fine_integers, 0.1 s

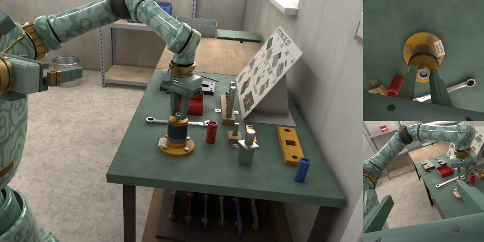R 397 -91 316, 11 97 -21, 99 -12 -3, 110. L 612 179 116, 0 1 -100, -89 46 0, 23. Base. Camera 742 -623 535, -13 87 -48, 98 19 7
39727,-9103,31566,-14719,-12692,-11593,11000,61163,17890,11617,-16310,26748,94,2275,0,0,0

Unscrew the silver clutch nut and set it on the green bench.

39710,-9055,31576,-14716,-12700,-11600,11000,61208,17960,11565,-17108,26241,133,2910,18,-3,-3
